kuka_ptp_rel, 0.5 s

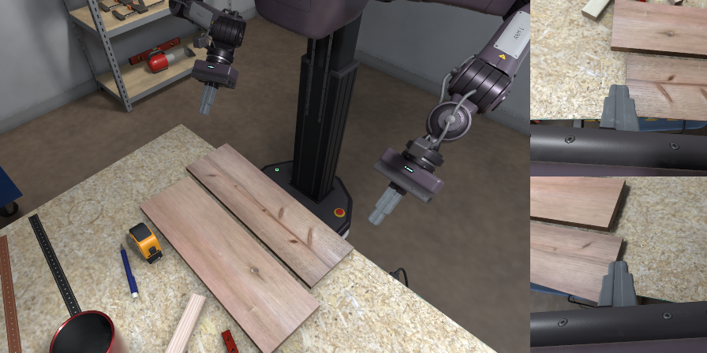R joints 17 41 -74 135 42 -68 -154, 400 -26 119, 70 27 -66, 27 -96 -11, 0. L joints 102 124 -113 121 -37 -4 -103, 407 483 146, 70 -6 -71, -8 -100 1, 0. Torso joints 790. Camera 836 608 705, -48 -46 -75, -69 72 0

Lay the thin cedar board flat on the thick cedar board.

R: PTP_REL {A1 37.91, A2 -11.32, A3 -40.81, A4 -5.96, A5 35.52, A6 -15.69, A7 4.30}
L: PTP_REL {A1 -0.32, A2 -2.96, A3 -4.62, A4 -3.79, A5 4.61, A6 0.83, A7 -1.62}
L: GRIP(0.2)
